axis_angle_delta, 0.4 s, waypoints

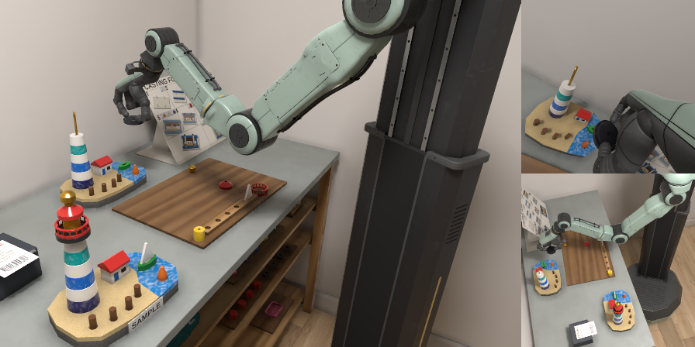R 333 -639 216, -1 3 -100, 33 -94 -3, 27, tips 22 25 129, 22 89 130, 8 54 76, -14 51 67. Base. Camera 692 549 634, -51 -74 -43, -84 54 6

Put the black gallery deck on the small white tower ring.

position: 14.7 -1.8 6.5; rotation: 0.00 -0.02 1.00 5.8; gripper: 1.2; thumb: 0.0 0.5 -0.2; index: 0.1 -0.7 -0.2; middle: 0.0 0.0 0.0; ring: 0.0 0.0 0.0
base: 0.0 0.0 0.0
